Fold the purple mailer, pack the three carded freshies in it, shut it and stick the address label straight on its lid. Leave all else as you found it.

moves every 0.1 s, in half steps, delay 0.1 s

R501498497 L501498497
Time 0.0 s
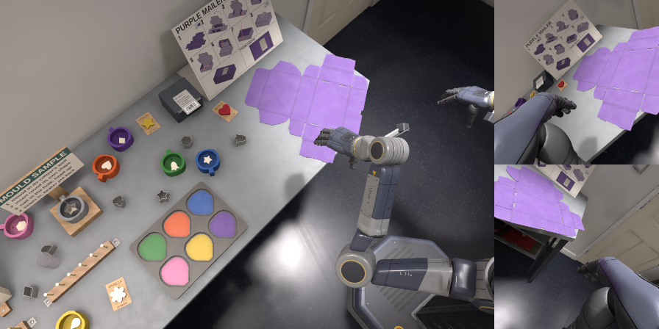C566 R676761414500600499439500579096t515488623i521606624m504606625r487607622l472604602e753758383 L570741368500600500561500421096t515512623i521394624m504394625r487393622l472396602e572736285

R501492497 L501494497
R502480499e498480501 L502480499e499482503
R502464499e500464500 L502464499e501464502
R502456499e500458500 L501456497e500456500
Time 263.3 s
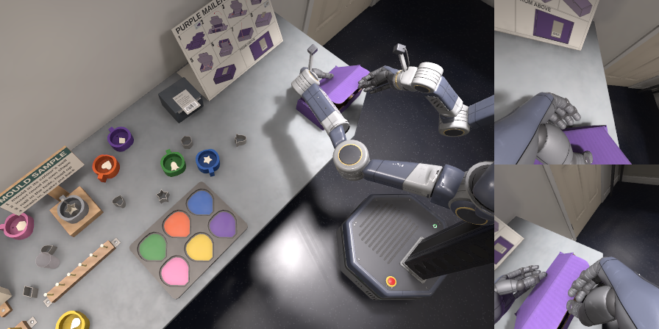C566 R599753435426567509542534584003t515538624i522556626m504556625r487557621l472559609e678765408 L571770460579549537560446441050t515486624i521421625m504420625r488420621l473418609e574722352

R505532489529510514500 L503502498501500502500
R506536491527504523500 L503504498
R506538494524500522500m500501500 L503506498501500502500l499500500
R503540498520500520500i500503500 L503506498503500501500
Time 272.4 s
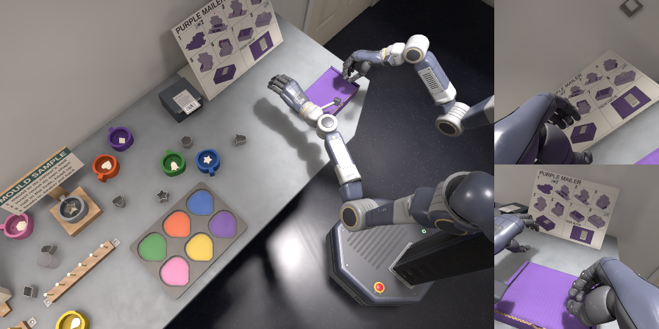C566 R585762448464590474431493572004t515538624i521556625m504557626r487557621l472559609e670767408 L525770441449564557543577452050t515486625i521421625m504420625r487420622l472418609e578763322

B524559500
B525561500
B524560500
B523558500
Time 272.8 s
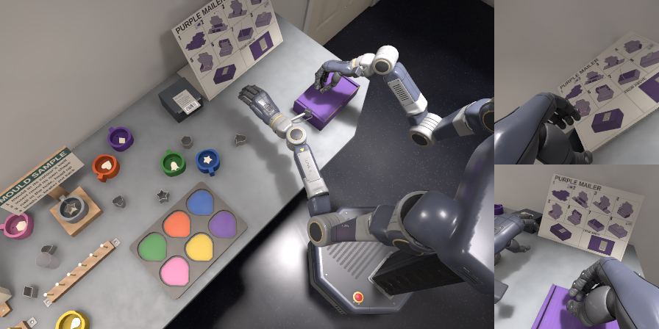C566 R559762436464590474431493572004t515538624i521556625m504557626r487557621l472559609e643767396 L499770430449564557543577452050t515486625i521421625m504420625r487420622l472418609e552763310

B522554500
B520548501
B516541501
B513533500
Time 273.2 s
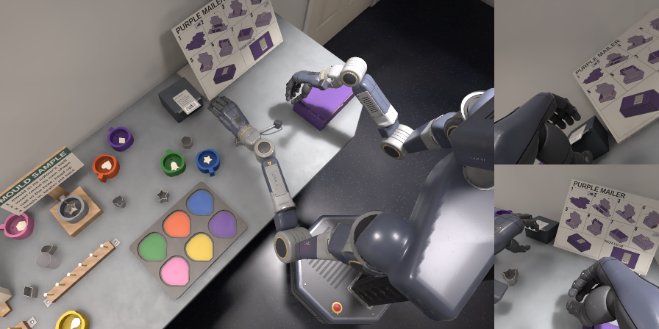C566 R535762426465590474431493572004t515538624i521556625m504557626r487557621l472559609e622767387 L476770419449564557543577452050t515486625i521421625m504420625r487420622l472418609e531763300

R507498500500500500500 L507496500 B510524500
B506514500
hold
hold
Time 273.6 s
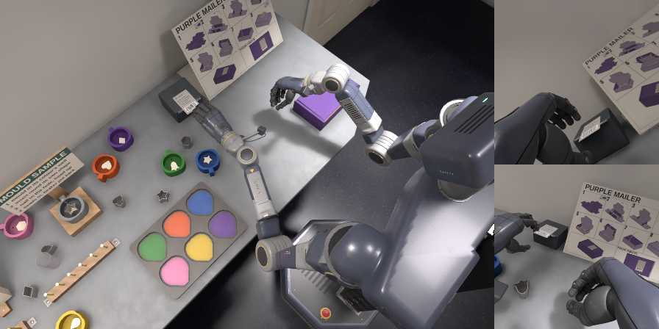C566 R526762421465590474431494572004t515538624i521556625m504557626r487557621l472559609e615767384 L467770415449564557543577452050t515486625i521421625m504420625r487420622l472418609e524763297

hold
hold
hold
hold
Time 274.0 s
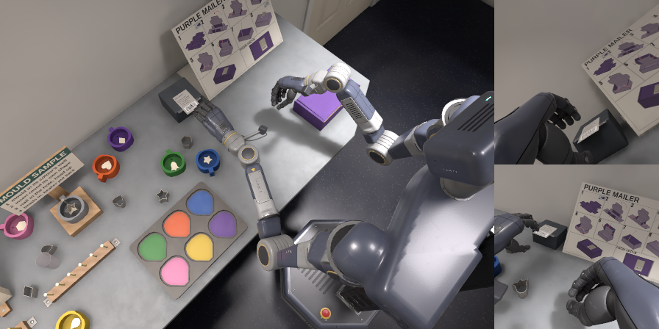C566 R527762422465590474431494572004t515538624i521556625m504557626r487557621l472559609e615767384 L468770415449564557543577452050t515486625i521421625m504420625r487420622l472418609e524763297

hold
hold
L495504503t500498500i500501500m500502500r500502500l500502500
L485512510t500490500i500510500m500510500r500510500l500511500
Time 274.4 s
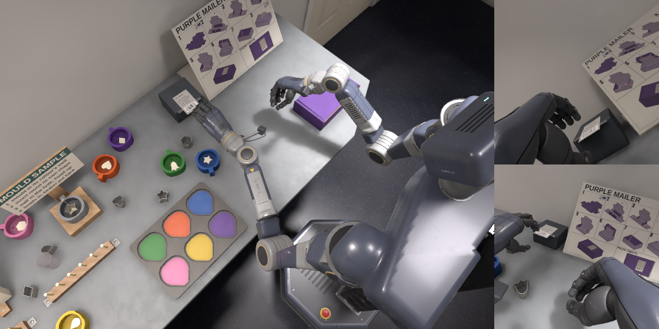C566 R527762422465590474431494572004t515538624i521556625m504557626r487557621l472559609e615767384 L467770415449564557543577452050t515486625i521421625m504420625r487420622l472418609e524763298

L473520518t500488500i500512500m500512500r500512500l500512500
L466526525t500498499i500501500m501500500r500505500l500505500
L464522529t501492498i500503499m500502499r500504500l500504500
L467516527t500499500i500501500m500501500
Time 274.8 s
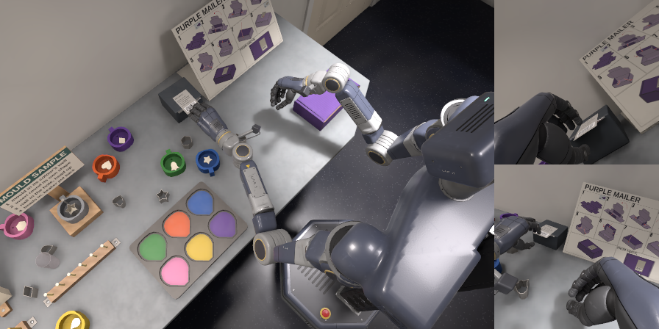C566 R527762422465590474431494572004t515538624i521556625m504557626r487557621l472559609e615767384 L461775420449564557543577452034t515477624i521429625m504428625r487430622l472428609e520759304

L475506524t501492499i500506500m500505500
L480498520t501488497i500507499m500505499
L485496517t500500501i500502500m500503500
L488498515t500499500i500501500m500501500
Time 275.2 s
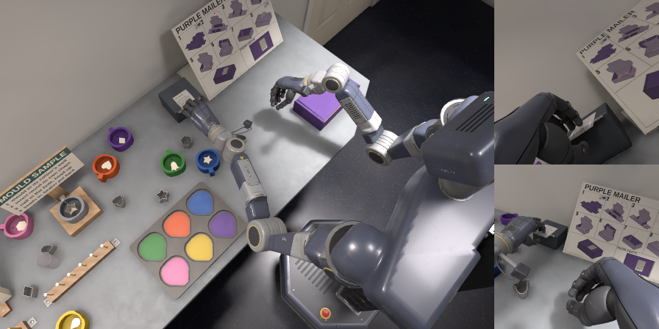C566 R527762422465590474431494572004t515538624i521556625m504557626r487557621l472559609e615767384 L455777426449564557543577452018t516467622i521435624m504433625r487432622l472431609e516754310

L496498508t500495499i500503500m500502500
Lt500503501i500499501m500500501
hold
Lm500499500
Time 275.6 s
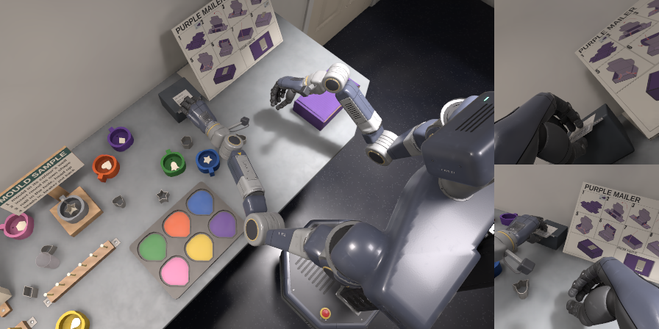C566 R527762422465590474431494572004t515538624i521556625m504557626r487557621l472559609e615767384 L453777427449564557543577452018t515468624i521435625m504434625r487433622l472431609e516753312

L501498497
hold
Lt500494500i500506500m500505500r500506500l500505500
Lm500504501
Lt500494499i500507499m500504500r500506500l500505500
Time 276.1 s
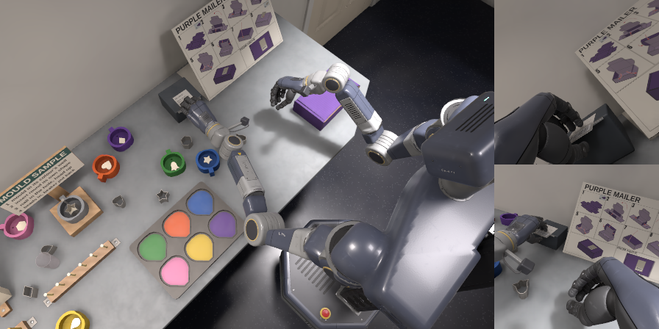C566 R527762422465590474431494572004t515538624i521556625m504557626r487557621l472559609e615767384 L453777427449564557543577452019t515470625i521436626m504435625r487435622l472433609e515753312

Lt500494500i500507500m500505500r500506500l500505500
Li500506500m500506500r500506500l500505500
Lt500496500i500505500m500505500r500506500l500505500
Lt500494499i500500499m500505499r500506500l500506500
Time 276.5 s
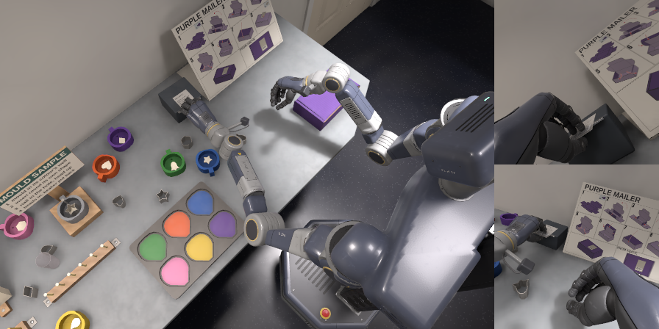C566 R527762422465590474431494572004t515538624i521556625m504557626r487557621l472559609e615767384 L453776427449564557543577452007t515465625i521443626m504441626r487443622l472439609e515753312

Lt500499499m500506500r500505500l500505500
Lt500497499i500504499m500501500r501505499l500506500
Lt501492498i499507499m500502499r501503499
R500498500502496499500 L502498499
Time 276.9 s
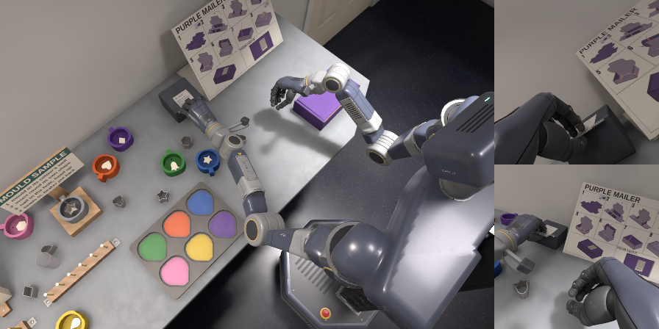C566 R527762422465590474431494572004t515538624i521556625m504557626r487557621l472559609e615767384 L453776427448564557542577452004t515463624i521444626m504444626r487447622l472446609e515753312

R498498501503490498500 L500490500
R496498505507482496500 L498484501i500507498m500502499r500503499l500502500
R494496509509474496500 L498476501t500493498r500504498
R494494509511468495500 L500466500t500492497i500507497m500502499
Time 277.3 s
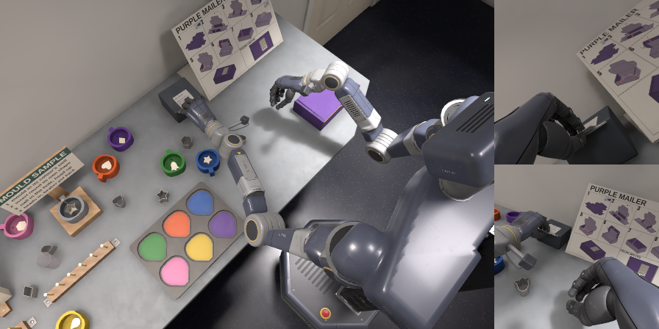C566 R526762423471592474421492561004t515538624i521556625m504557626r487557621l472559609e613765387 L453773428449564557543577452000t515460624i521448625m504446625r487449622l472449609e515753312

R496494508513468494500 L502458499t500490497m500502500
R496494508512468492500 L506454494499498498500t500489496i499508497m500502499
R493494507512466492500 L512446485t501489496m501504499
R493494507513466494500 L524446475496500498500i499509497m501504498e486502471
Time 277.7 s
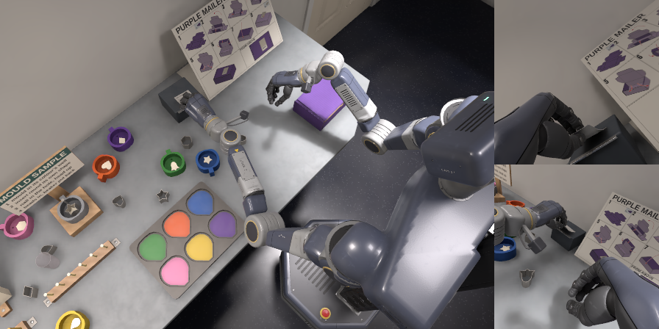C566 R525761425481595476410492542004t515538624i521556625m504557626r487557621l472559609e610761395 L453765427449565556544576452000t515458624i521448625m504445625r487451620l472449609e516754310

R493496507511468495500 L539448462494500494500t501489496l500501500
R494496506510468493500 L556462458493498493500
R496494508512468492500 L570482461494498494500
R494494509513468494500 L576494466496496498500
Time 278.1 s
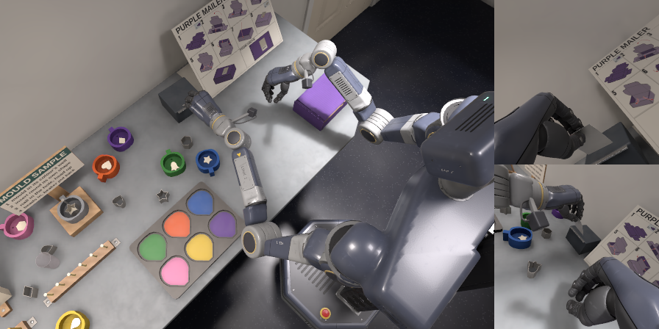C566 R524761427491598481402495517004t515538624i521556625m504557626r487557621l472559609e607755401 L463756419451569553547572450000t515458624i521448625m504446625r487451620l472450609e515757302

R493496507513468494500 L578502470
R494496506513466494500 L581504470500496500500e537528480
R494496506511466495500 L580504468500494500500
R494496506510468493500 L577504468499494498500
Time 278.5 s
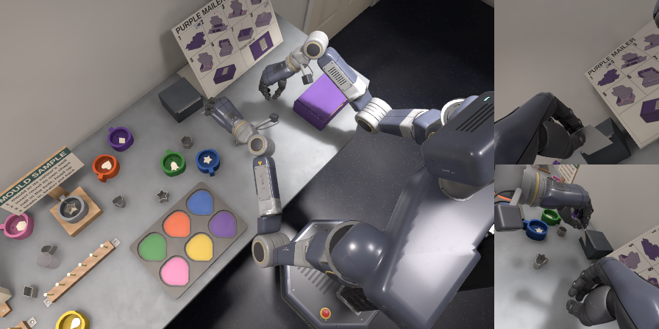C566 R523760430500599489400499491004t515538624i521556625m504557626r487557621l472559609e603749406 L481756413450570551549572450000t515458624i521448625m504446625r487451620l472450609e524763297

R494496506512468492500 L578506470499494498500
R493494507513468494500 L573504473
R494496506513468494500 L565504476500496500500
R496496505511472495500 L552502480
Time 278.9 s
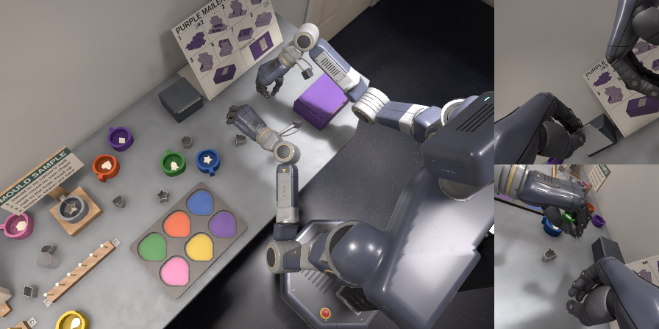C566 R521759432507600499406506467004t515538624i521556625m504557626r487557621l472559609e599742411 L497757406448570549551571452000t515458624i521448625m504446625r487451620l472450609e534768294

R498496504507478496500 L534502487
R498498501503486498500 L517502493
L505500497500498500500
hold
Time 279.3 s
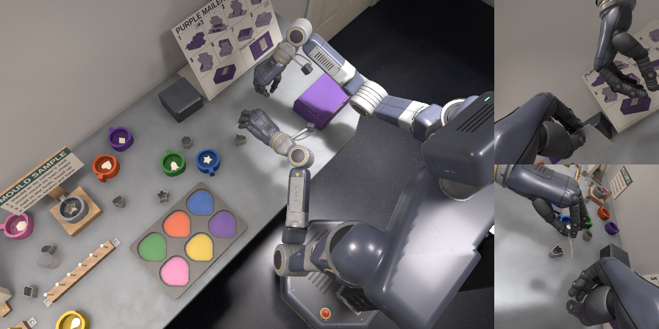C566 R521759433509599504412510454004t515538624i521556625m504557626r487557621l472559609e597739412 L503758404448570548552571452000t515458624i521448625m504446625r487451620l472450609e536769293

L501498497
R502498499
B499498500
B497491500
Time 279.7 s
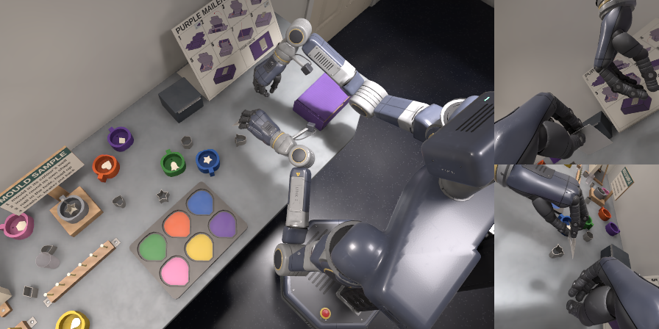C566 R521759433509599504412510454004t515538624i521556625m504557626r487557621l472559609e597739412 L503758404448570548552571453000t515458624i521448625m504446625r487451620l472450609e536769293

B493480500
B489470500
L511496505498500501500 B486461500
B483454500
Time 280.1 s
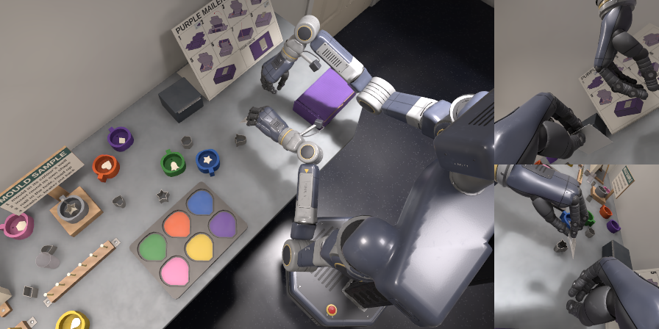C566 R532759439509599504412510454004t515538624i521556625m504557626r487557621l472559609e609739418 L515758410448571548552571452000t515458624i521448625m504446625r487451620l472450609e548769299

B481447500
L501500497 B479443499
R502498499 B478440499
B478439500
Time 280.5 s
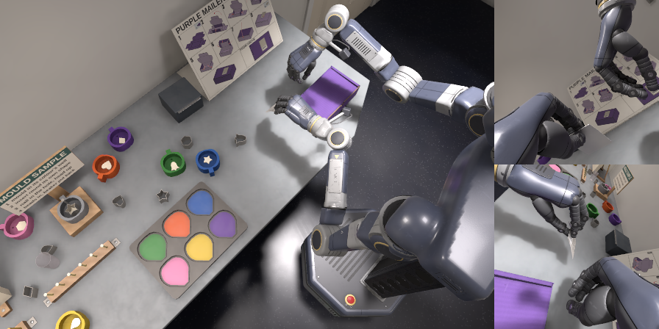C566 R556759451509599504412510454004t515538624i521556625m504557626r487557621l472559609e633739429 L539758421448571548552571452000t515458624i521448625m504446625r487451620l472450609e572769311

B478439500
B479441500
R499498498502500499500 B480445500
B482451500
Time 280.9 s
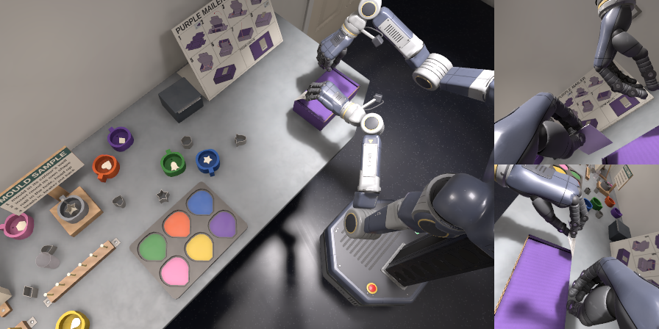C566 R582759463509599505412510454004t515538624i521556625m504557626r487557621l472559609e657738442 L564758434448571548552571452000t515458624i521448625m504446625r487451620l472450609e597769323

B485458499
R498500494 B488466499
B491475500
B494485500
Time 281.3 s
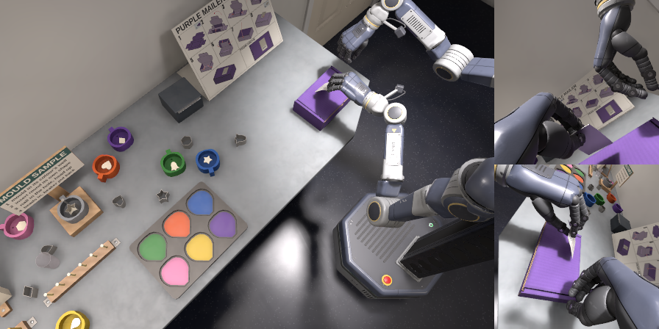C566 R597759471509599505412510454004t515538624i521556625m504557626r487557621l472559609e672738449 L579758442448571548552571452000t515458624i521448625m504446625r487451620l472450609e612769330

R497498495
hold
hold
hold
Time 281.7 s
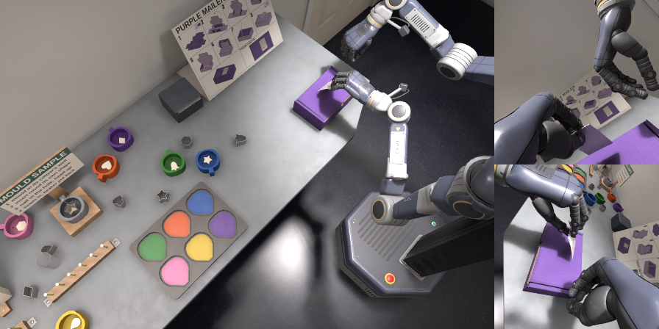C566 R597759471510599505412511454004t515538624i521556625m504557626r487557621l472559609e674738450 L580758442448571548552571452000t515458624i521448625m504446625r487451620l472450609e613769331

hold
hold
Lt501490497m500504498
hold
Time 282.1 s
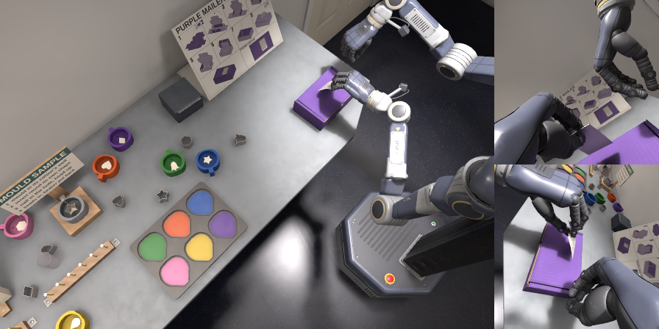C566 R598759471509599505412511454004t515538624i521556625m504557626r487557621l472559609e674739450 L580758442448571548552571452000t515458624i521448625m504446625r487451620l472450609e613769331

hold
hold
L500506500506500506500
L498514501511500512500
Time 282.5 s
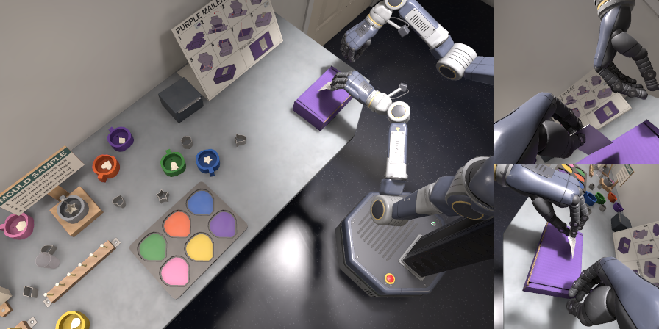C566 R598759471509599505412511454004t515538624i521556625m504557626r487557621l472559609e674739450 L580758442447569549551572453000t515458624i521448625m504446625r487451620l472450609e614769330

L497528502517498518500
L498534504522500522500
L502540503520502523500
L504540499518500519500
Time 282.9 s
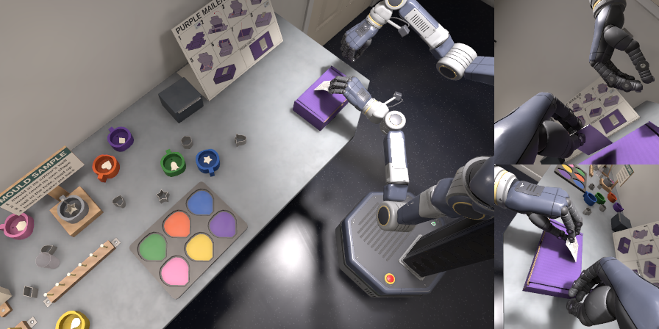C566 R598759471509599505412511454004t515538624i521556625m504557626r487557621l472559609e674739450 L579765443437553557539585464000t515458624i521448625m504446625r487451620l472450609e618771326

L510536493512500511500
L512530489
L509524489
L508520490
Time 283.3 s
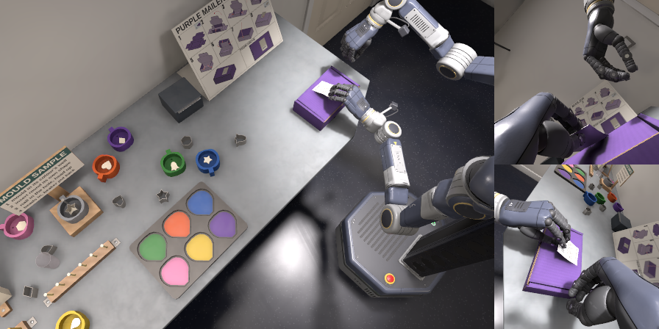C566 R598759471509599505412511454004t515538624i521556625m504557626r487557621l472559609e674739450 L581772442435547560535588469000t515458624i521448625m504446625r487451620l472450609e621771324

L506510494
hold
hold
R492504491t500494500i500506500m500505499r500506500l500505500 L502498499
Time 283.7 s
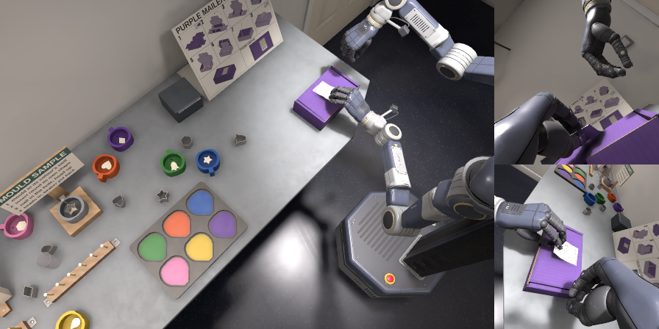C566 R598759471509599505412511454004t515538624i521556625m504557626r487557621l472559609e674739450 L582773442435547560535588469000t515458624i521448625m504446625r487451620l472450609e621772324

R481510482 L503498501500498500500
R463520469m500504500 L503498501
R445530460l500502500 L503500501500498500500
R434536451 L503500501500496500500
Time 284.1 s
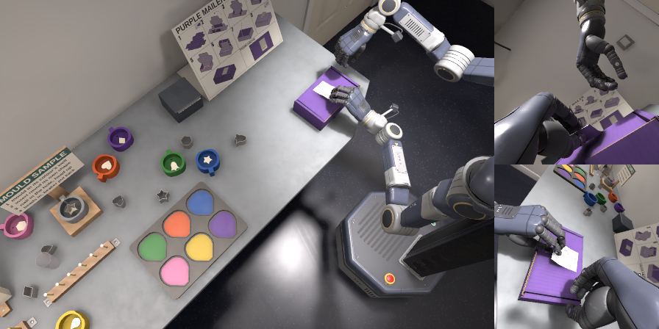C566 R588765464510599505412511454015t515532624i521562625m504562625r487563621l472564609e670738447 L582773442434547558535588469000t515458624i521448625m504446625r487451620l472450609e620771325

R431536447
R442536452 L502498499
R455534461 L502498499
R471530471 L503498501
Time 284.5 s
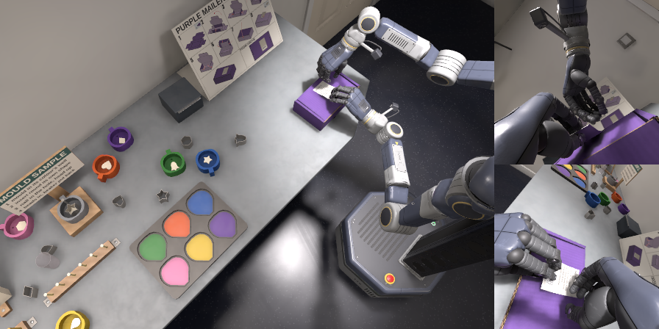C566 R576772455510599505412511454015t515532624i521562625m504562625r487563621l472564609e662737441 L582773442433547558536588469000t515458624i521448625m504446625r487451620l472450609e620771326

R484524479
R494520492
R502516499
hold
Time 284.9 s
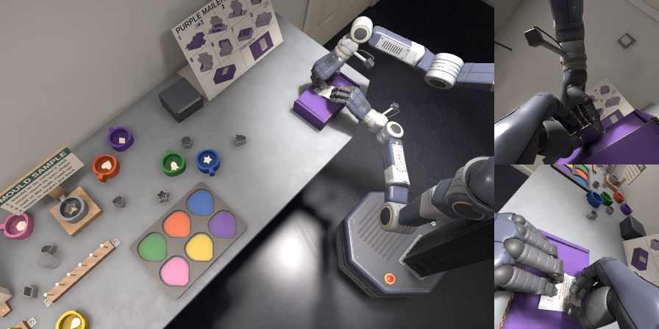C566 R574776453509599505412510454014t515532624i521561625m504561625r487563621l472564609e661738439 L582773442433547558536588469000t515459624i521448625m504446625r487451620l472450609e619771326

R507510503
Rm500502501
Ri500502501
Lt501492497i500507498m500502499
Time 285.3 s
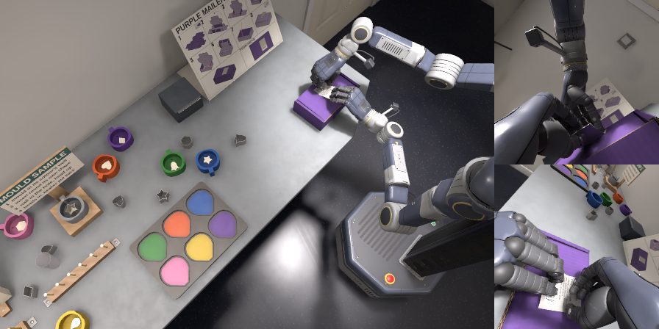C566 R574776453509600505412510454014t515532624i521561625m504561625r487563621l472564609e661738439 L582773442433547558536588470000t515459624i521448626m504447624r487451620l472450609e619771326

Rm500503501 L502496499t500497499i500502499m500501500
L502494499t500501500i500499500m500499500r500499500l500499500
Ri500503501 L502494499t500502500i500497500m500498500r500497500l500497500
Lt500503500i500496500m500496500r500496500l500496500
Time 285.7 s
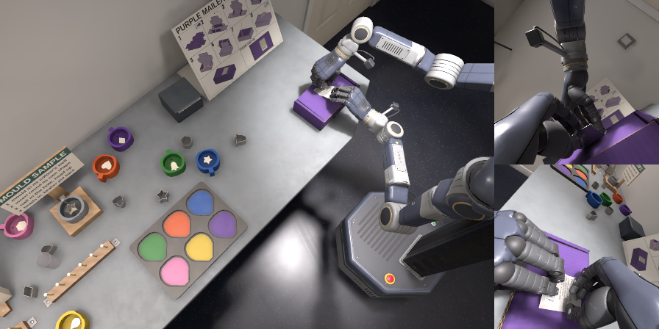C566 R574776453509600505412510454014t515532624i521561625m504561625r487563621l472564609e661738439 L582773443433547558536588469000t515461625i521447626m504446624r487450620l473449609e619771326

Lt500504500i500495500m500495500r500495500l500495500
Ri500503501 Lt500512500i500488500m500488501r500488500l499484500
Ri500503502m499503501 Lt500513499m500491501r500490501l500489500
L502500499500498500500t500512499r500489501
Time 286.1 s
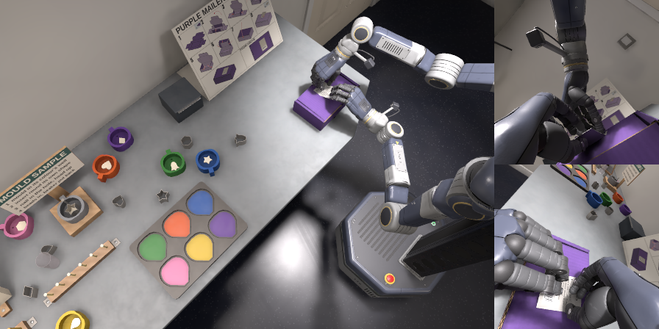C566 R574776453509600505412510454014t515532624i521561625m504562625r487563621l472564609e661738439 L582773442433547558536588469021t515472625i521436626m504436625r487439621l472436609e619771326

Lt500507498l501495500
Ri501504501m500502501 Lt500503499m500499500
Ri501505501m500501501 L505498497t500501499
L509498492t499500500
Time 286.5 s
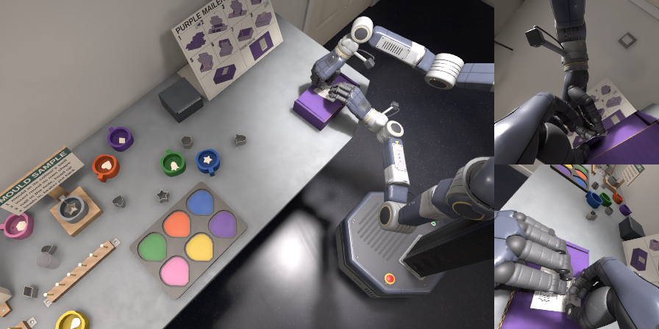C566 R574776453509600505412510454015t515532624i521560626m504563625r487563621l472564609e661738439 L582772442433547557536588470028t515477623i521434626m504434625r487433621l473432609e619771326

Ri500506501m500501501 L516498487t499499500
L521498484t499498501
L523498480t499497501
Ri499507501 L525496476t500496500
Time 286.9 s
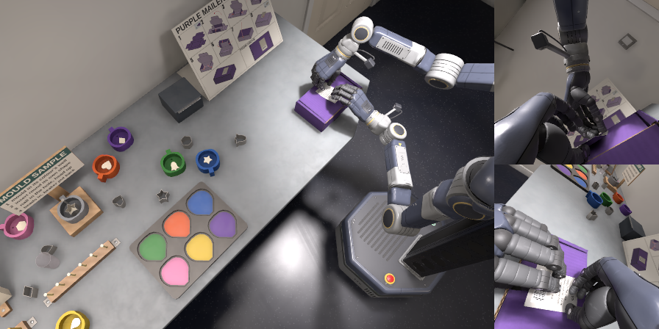C566 R574776453509600505412510454014t515532624i521560625m504561625r487563621l472564609e661738439 L585772440433547557536588470027t515476624i521434626m504434625r487433621l473431609e623772323

L526496473497502499500
Ri499508502 L523494466495504496500
L517492460494504492500t500499500
Ri500508502 L513492465496504493500
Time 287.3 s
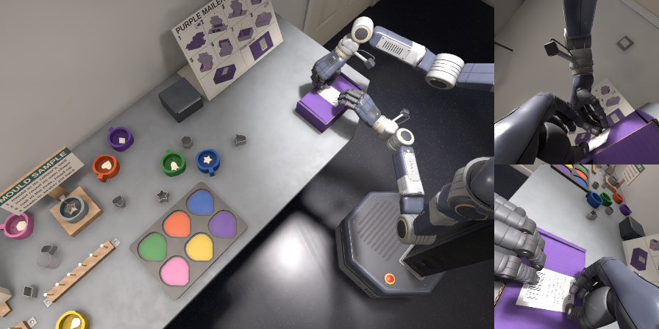C566 R574776453509600505412510454015t515532624i520561625m504562625r487563621l472564609e661738439 L590771433436551557538586466024t515473624i521434626m504434625r487433621l473431609e637773316

L506494477495504496500
L501498487
Ri501508502m501501501
hold
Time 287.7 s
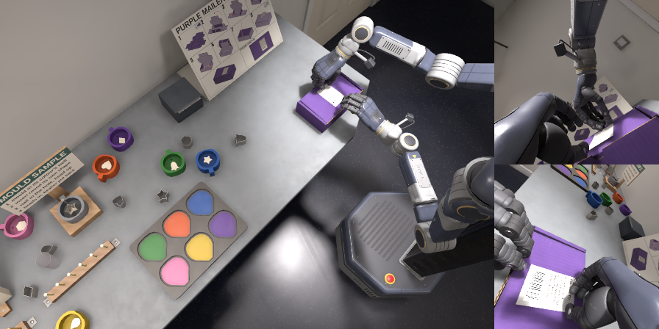C566 R574776453509600505412510454015t515532624i521561625m504562625r487563621l472564609e661738439 L591771429438553557539585464024t515473624i521434626m504434625r487433621l473431609e645772313

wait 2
L502498499
R503504498 L498496494499502498500t500509500i500491500m500492500r500491500l499491500
R503490498m499501501 L493494483498504497500t500513500i500487500m500487500r500488500l500487500
R507484493i500508502 L489490473495508496500r500489500e553488489
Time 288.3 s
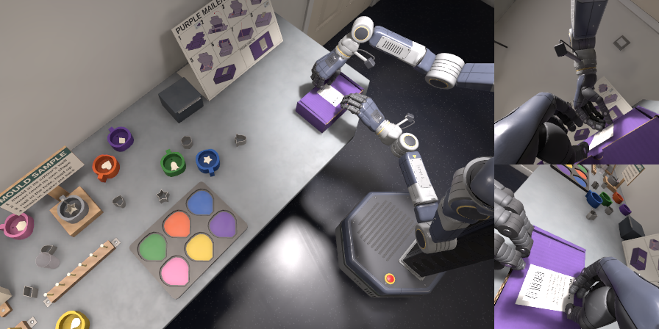C566 R574776453509599505412510454016t515532624i521564626m505563626r487563621l472564609e661738440 L591770429439554558539584463032t515477624i521429626m504430625r487429621l473427610e648771311

R513486487500502500500i500501500m499499499 L491488472494510494500r500494500e555486490
R518492483i500494499m500499499 L493490471494508494500l500498500e550486496
R518494483500502500500i500493498 L491490472494508494500e545486499
R516496484500504500500 L488490472494508494500e529488497
